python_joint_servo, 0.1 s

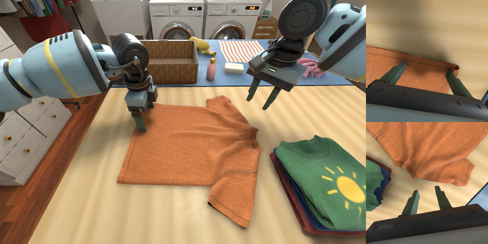R joints 130 39 -81 91 94 -100 -82, 569 -214 892, 1 2 -100, 71 70 2, 40. L joints 126 27 -89 87 -89 91 -34, 576 128 814, 0 0 -100, 100 -7 0, 100. Torso joints 273. Base. Camera 232 1 1171, 67 1 -75, 2 -100 0
right.servo_j([2.267, 0.684, -1.415, 1.592, 1.646, -1.753, -1.431])
right.gripper.move(0.040)
left.servo_j([2.203, 0.476, -1.554, 1.518, -1.558, 1.596, -0.597])
left.gripper.move(0.100)
torso.move(0.273)
base.move(0.000, 0.000, 0.000)

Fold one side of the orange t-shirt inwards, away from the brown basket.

right.servo_j([2.281, 0.621, -1.433, 1.490, 1.634, -1.753, -1.350])
right.gripper.move(0.044)
left.servo_j([2.197, 0.475, -1.557, 1.515, -1.560, 1.592, -0.599])
